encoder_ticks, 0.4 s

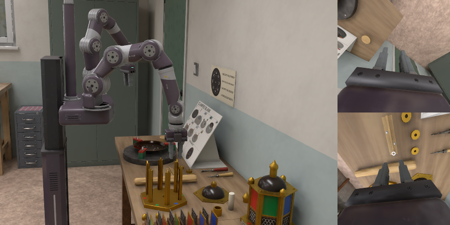R joints 22 36 30 96 1 18 67, 405 -329 928, 1 0 -100, 100 0 1, 30. L joints 41 -10 19 125 1 40 -12, 269 363 1158, 8 6 -100, -48 87 1, 34. Torso joints 814. Base. Camera 23 -1826 1470, 22 95 -22, 98 -22 3
2302,2457,2392,3136,2057,2251,2812,30,2510,1938,2260,3474,2059,2505,1908,34,814,0,0,2048

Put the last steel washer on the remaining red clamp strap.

2299,2491,2402,3116,2058,2228,2814,30,2509,1938,2260,3474,2059,2505,1909,34,814,0,0,2048
